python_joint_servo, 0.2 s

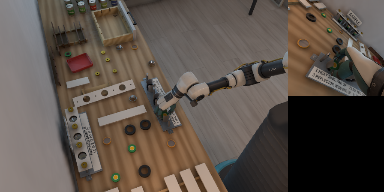R joints -1 35 102 30 -61 8, 455 -400 42, 2 0 -100, 100 0 2, 32, tips 15 23 124, 24 70 125, 6 70 125, -10 42 56, -22 41 51. Torso joints 407. Base. Camera 801 240 1158, -21 -56 -80, -94 34 0
arm.servo_j([-0.010, 0.607, 1.789, 0.522, -1.070, 0.143])
arm.gripper.move(0.032)
arm.move_thumb(0.015, 0.023, 0.124)
arm.move_index(0.024, 0.070, 0.125)
arm.move_middle(0.006, 0.070, 0.125)
arm.move_ring(-0.010, 0.042, 0.056)
arm.move_little(-0.022, 0.041, 0.051)
torso.move(0.407)
base.move(0.000, 0.000, 0.000)

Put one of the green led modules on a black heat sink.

arm.servo_j([-0.011, 0.606, 1.788, 0.521, -1.069, 0.143])
arm.gripper.move(0.019)
arm.move_thumb(0.016, 0.025, 0.124)
arm.move_index(0.023, 0.069, 0.125)
arm.move_middle(0.006, 0.069, 0.125)
arm.move_little(-0.021, 0.041, 0.051)
